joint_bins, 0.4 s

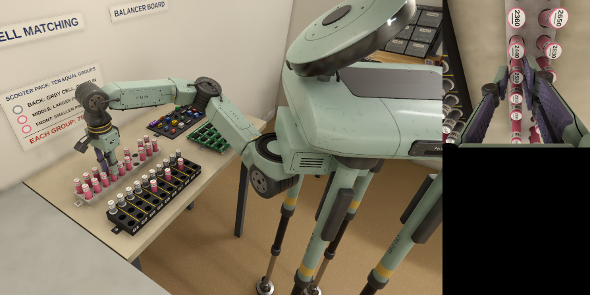R joints 56 108 -77 93 -71 101 -17, 729 -57 70, -1 0 -100, 84 -53 -1, 20. Torso joints 549. Base. Camera 390 609 668, -1 -80 -60, -100 -2 4

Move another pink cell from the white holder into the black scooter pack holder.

128 128 127 128 127 127 128 25 128 128 128 128
